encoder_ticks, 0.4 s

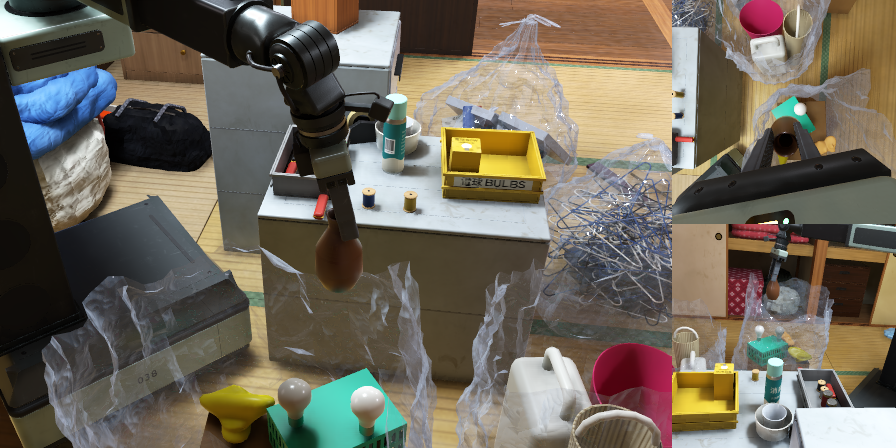R joints 83 195 10 -83 -54, 187 -734 756, 18 -10 -98, -49 -87 -1, 34. Torso joints 507. Camera -307 -1369 1343, 48 65 -59, 80 -60 0
2990,195,2160,1102,1433,34,507

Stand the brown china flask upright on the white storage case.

2982,175,2159,1103,1441,33,507
